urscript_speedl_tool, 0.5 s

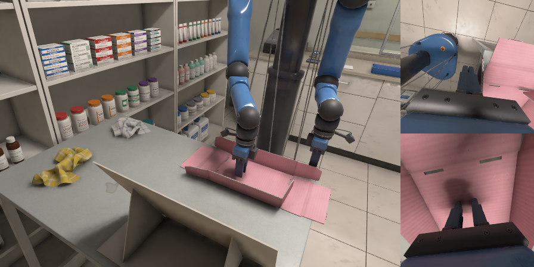R 179 604 777, 0 100 0, 49 0 87, 25. L 456 571 797, 0 100 0, -50 0 -86, 1. Base. Camera 1439, 2 50 87, 100 -4 0

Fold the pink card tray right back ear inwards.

speedl(in_tool([0.000, 0.000, 0.000, 0.00, 0.00, 0.00]), a=5) # right
rq_move(187) # right
speedl(in_tool([0.001, 0.000, 0.017, 0.00, 0.00, 0.00]), a=5) # left
rq_move(240) # left
set_base([0.000, 0.000, 0.000])
